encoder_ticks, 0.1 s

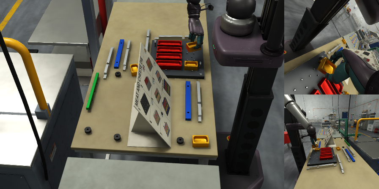R joints 93 66 35 108 -26 55 -159, 216 -224 991, 19 8 -98, -38 93 1, 40, tips 15 19 124, 24 74 125, 7 74 125, -10 43 55, -22 41 51. Torso joints 932. Base. Camera 327 1266 2058, 9 -71 -70, -100 -9 -3
3109,2800,2449,3281,1754,2674,244,40,15,19,124,24,74,125,7,74,125,-10,43,55,-22,41,51,932,0,0,2048

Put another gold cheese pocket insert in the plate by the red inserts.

3146,2843,2444,3150,1807,2723,244,26,17,47,117,23,59,122,6,61,121,-10,43,56,-21,41,51,932,0,0,2048
